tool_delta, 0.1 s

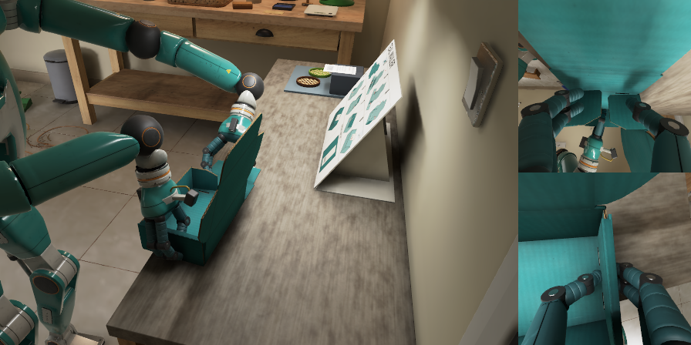R -148 565 549, 20 95 -23, -38 -15 -91, 3, tips 0 -10 142, 12 10 146, -12 10 145. L -71 549 786, -25 67 -70, 94 0 -33, 60, tips 0 39 146, 12 -37 146, -12 -38 146. Base. Camera 1383, 1 57 82, 100 -2 0

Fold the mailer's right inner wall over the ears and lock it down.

R497502504499499500497t500519490i500481491m500484493 L498500498500506500501i500499500m500499500 B500500500
